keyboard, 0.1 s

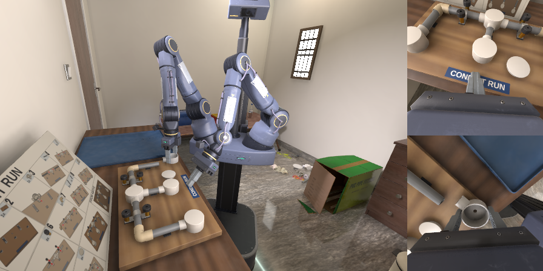R -140 439 808, 0 100 0, 31 0 95, 59. L -36 442 609, -56 73 -39, -58 -1 82, 0. Base. Camera 478, 1 36 93, 100 -4 0

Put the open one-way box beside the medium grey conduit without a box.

R> f1 w1 x10
